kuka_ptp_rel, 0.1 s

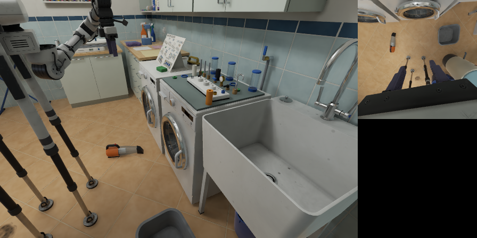R joints -40 112 54 117 -127 -109 -90, 536 -142 1129, 1 1 -100, 0 -100 -1, 62. Torso joints 584. Base. Camera 284 -1097 1307, 48 70 -53, 82 -57 -1

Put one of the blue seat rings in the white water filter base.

PTP_REL {A1 0.00, A2 0.04, A3 -0.05, A4 0.03, A5 -0.04, A6 0.00, A7 -0.05}
SET_base({forward 9.3, left -0.9, turn_left -0.24})
